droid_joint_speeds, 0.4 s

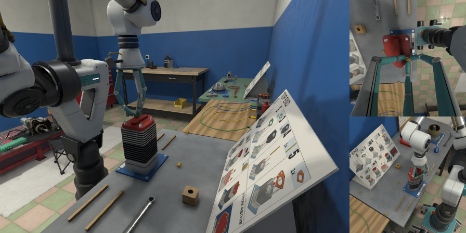R joints 149 23 -109 126 -46 70 121, 269 14 190, 0 0 -100, -82 57 0, 11, tips 0 -12 198, 10 7 199, -10 7 199. Torso joints 261. Camera 612 -451 392, -37 86 -36, 92 39 -2

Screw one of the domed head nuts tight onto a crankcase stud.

[-0.41, 0.04, 0.43, -0.03, -0.24, 0.31, -1.73, 0.91, 0.000, -0.002, 0.003, 0.006, 0.005, 0.001, -0.003, 0.002, 0.000, -0.001]
